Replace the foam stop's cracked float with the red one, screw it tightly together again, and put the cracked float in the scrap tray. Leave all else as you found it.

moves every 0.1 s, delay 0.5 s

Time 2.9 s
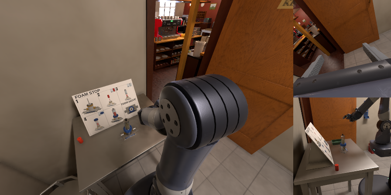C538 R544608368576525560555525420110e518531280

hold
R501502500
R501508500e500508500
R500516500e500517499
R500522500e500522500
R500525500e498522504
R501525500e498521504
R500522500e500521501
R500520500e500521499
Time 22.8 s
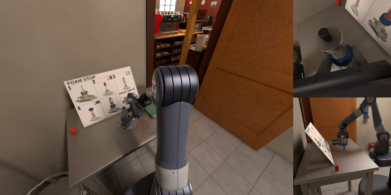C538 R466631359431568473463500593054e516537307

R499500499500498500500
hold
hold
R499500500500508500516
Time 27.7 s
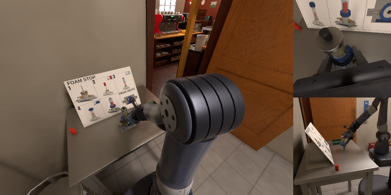C538 R466631361437567540553499585054e518531284

R501499497499458501500
R501499498499470501500
R500499499499482501500
hold
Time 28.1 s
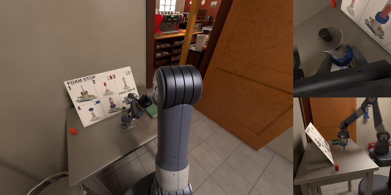C538 R466631359429567479471500596054e516537307

R499499500500498500500
hold
hold
R499499500500508501516
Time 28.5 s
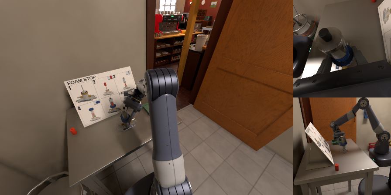C538 R467631358454567442422500562054e509546322

R498499501499517501500
R498499502500529500500
R498500503500541500500
R498499503500547500500
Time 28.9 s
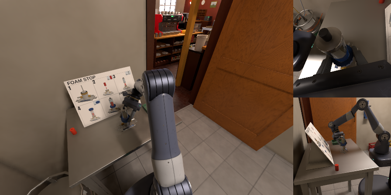C538 R467631358458567439418500557054e508547324

R498499504500549500500
R499499504501550500500
R501499504501550499500
R501499504500549499500
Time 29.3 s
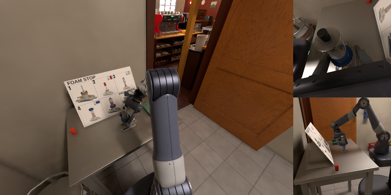C538 R466631358444567451434500575070e512544319

R502499504500550500500
R503500504501549500500
R504500503501548499500
R505500503500547499500
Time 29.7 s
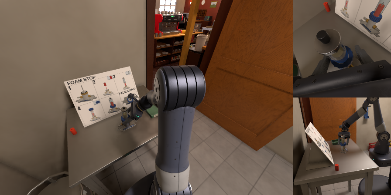C538 R465631360425566502502500600070e517534299

R505499502500548500500
R505499503501549500500
R505500501501549499500
R505500500500549499500
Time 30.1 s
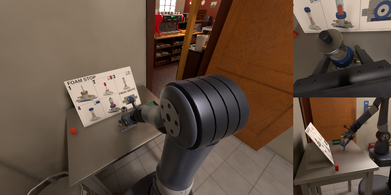C538 R465631363446566552569500572070e518530279

R505499499500550499500
R505500499500550499500
R504500498500550499500
R504500498500550499500
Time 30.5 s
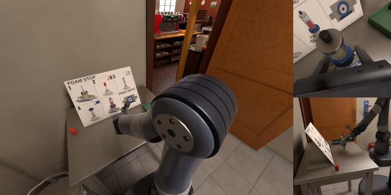C538 R468631363494566575600501508070e513531280

R503500498500546499500
R503500498500537500500
R503499499500523500460
R502499500500507500460
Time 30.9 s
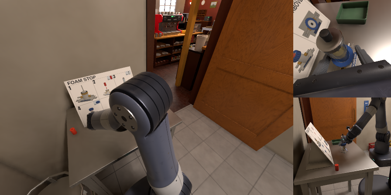C538 R470631363546566559579501439070e495536291

R501499501500493500460
R500499502501478500460
R500499504501466500490
R499499505500458500490
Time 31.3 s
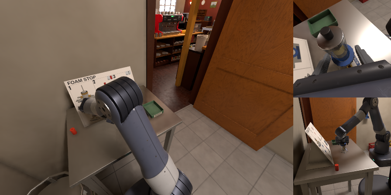C538 R471631361573566517523500403070e482546305

R498499505500456500490
R497499504500454501500
R497499504500455501500
R496499504500455501500
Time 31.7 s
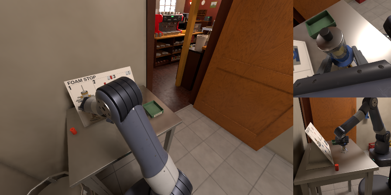C538 R471631361572566522530500405054e483545304

R496499503500455501500
R495499502499455501500
R495499502499455501500
R495499501500455501500
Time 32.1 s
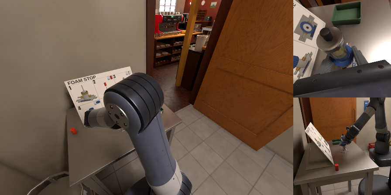C538 R470631363543566562582500443054e495536291

R495499500500455501500
R495499499499455501500
R496499499499456501500
R496499498500455501500
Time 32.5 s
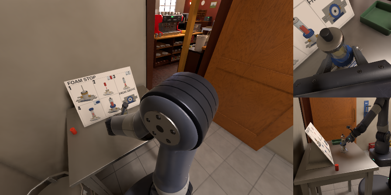C538 R467631364494566575600499509054e513531280

R496499498500456501500
R497498498500456501500
R498497497499456501500
R499496497499457501500
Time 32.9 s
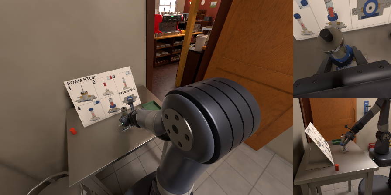C538 R466631362448566553571499570054e519530277

R500496497500459501500
R500495498500468501500
R500496499500480501500
R500499500500490500500
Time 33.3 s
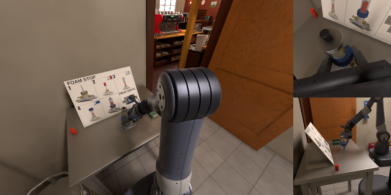C538 R466630360426567508510499599054e517533295

hold
R500500500
hold
hold
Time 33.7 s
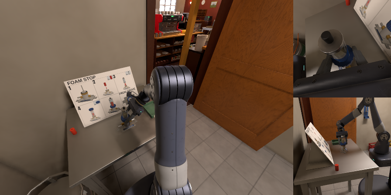C538 R466629359434567465453500588054e514540312

R500501500
R500503500500500500514
R500503500
hold
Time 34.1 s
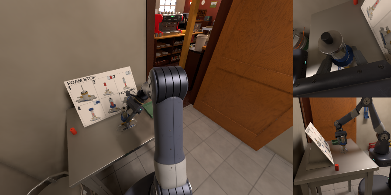C538 R466629359438567459445500584054e513541315

hold
hold
R501499499500502500500
R500497500500506500500
R500495500500512500500
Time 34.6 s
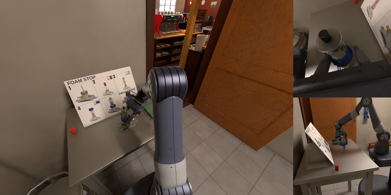C538 R466630359438567459445500584067e513541316

R500492501500519500500
R500489501501525499500
R500488502501530499500
R500487502500532499500
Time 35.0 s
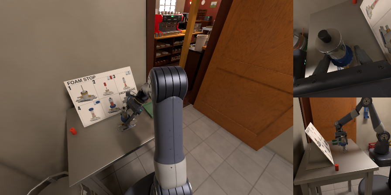C538 R466630359437567461447500585068e513541315

R500487503500533498487
R500487503500532498500
R501487503500532499500
R501488502500529499500
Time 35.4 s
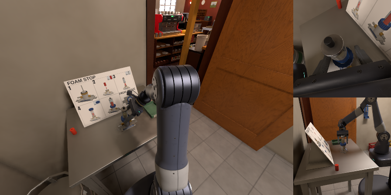C538 R465627360428568482476500597068e516537306

R501490501500524499500
R501493501500517499500
R501496501500511499460
R501498501500505500460
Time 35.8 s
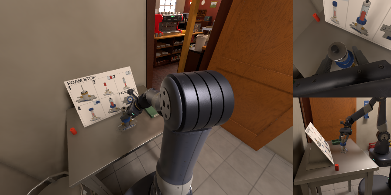C538 R465621361430569518525500597055e518531286

R500499501500501500460
R500500500500500500460
R500500500500500500490
R501500500500500500490
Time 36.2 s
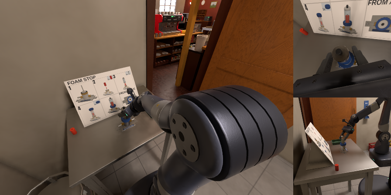C538 R465618362440570539555500584055e521530272

R501500500500500500490
R500498500
R500495500
R500493500
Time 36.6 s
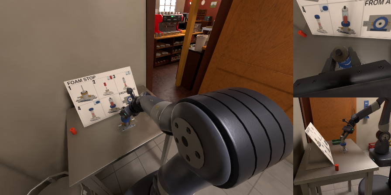C538 R465617362441570541557500582035e522530271

R501494500
R501496500
hold
hold
hold
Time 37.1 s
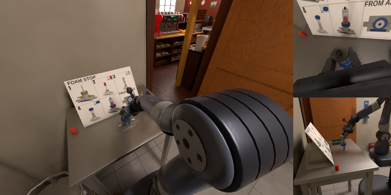C538 R465616362441570541557500582035e522530270

hold
hold
R500500500
hold
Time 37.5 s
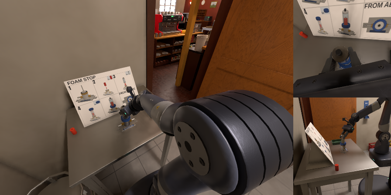C538 R465615362441570541557500582035e522530269

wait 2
R501494500
R501487500
R500476500
R499466500
R496461498500499500500
R489463497500497500500
R474477493500494500500
